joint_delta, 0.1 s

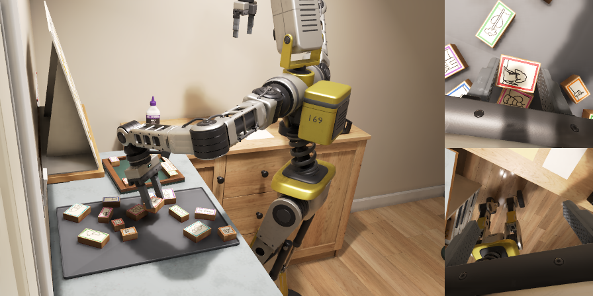R joints -24 140 54 85 -45 107 -144, 386 -254 451, 0 0 -100, 0 -100 0, 110. L joints 97 93 -112 104 -87 96 -161, 255 474 73, -37 -5 -93, -13 99 0, 51. Torso joints 453. Base. Camera -419 1330 756, 43 -80 -42, -86 -50 7

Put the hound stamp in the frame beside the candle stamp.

L500500500500500500501491 B500500498
